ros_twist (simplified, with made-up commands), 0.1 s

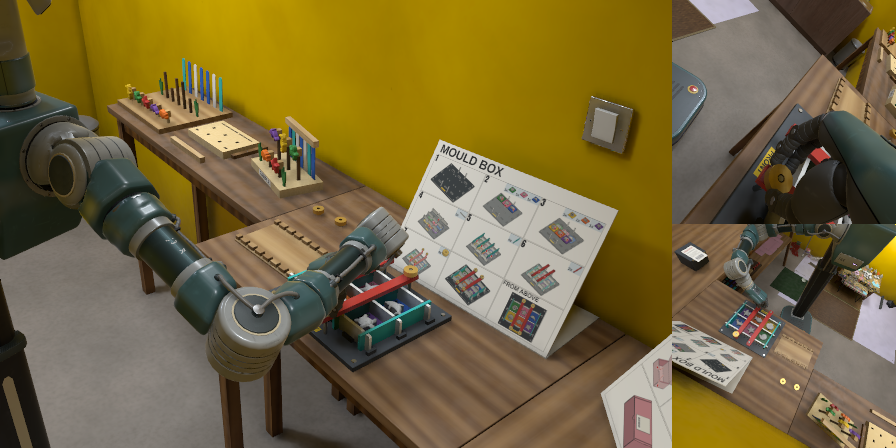R 361 -376 75, 0 0 -100, 11 99 0, 20, tips 15 30 124, 25 65 125, 6 66 125, -10 40 60, -21 40 54. Base. Camera -448 -974 833, 70 50 -50, 59 -81 2

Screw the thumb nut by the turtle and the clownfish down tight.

twist: {linear: {x: 0.000, y: 0.000, z: 0.000}, angular: {x: 0.00, y: 0.00, z: 0.00}}
gripper: {position: 0.005}
thumb: {thumb_x: 0.000, thumb_y: 0.000, thumb_z: 0.000}
index: {index_x: 0.000, index_y: 0.000, index_z: 0.000}
middle: {middle_x: 0.000, middle_y: 0.000, middle_z: 0.000}
ring: {ring_x: 0.001, ring_y: 0.009, ring_z: -0.013}
little: {little_x: 0.000, little_y: 0.002, little_z: -0.010}
cmd_vel: {linear: {x: 0.000, y: 0.000}, angular: {z: 0.00}}
